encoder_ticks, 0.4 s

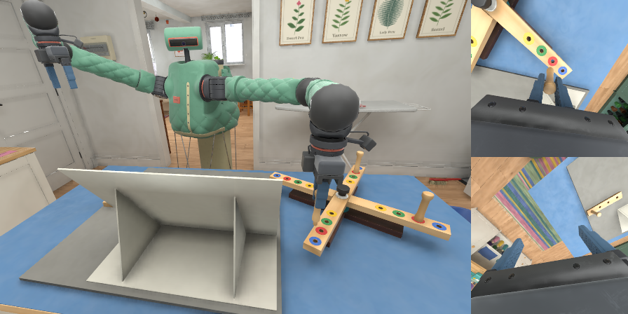R joints 117 25 -94 92 -65 97 -112, 739 3 395, 0 0 -100, 0 100 0, 110. L joints 95 78 -90 67 90 -95 -81, 694 894 151, 0 -1 -100, 94 35 -1, 20. Torso joints 594. Base. Camera 1134 937 449, -78 -46 -41, -49 87 -4
3378,2332,981,3099,1304,3148,774,110,3126,2941,1024,2811,3068,967,1129,20,594,0,0,2048

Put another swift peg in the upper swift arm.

3378,2332,981,3099,1304,3148,774,110,3121,2938,1024,2790,3063,973,1110,11,594,0,0,2048
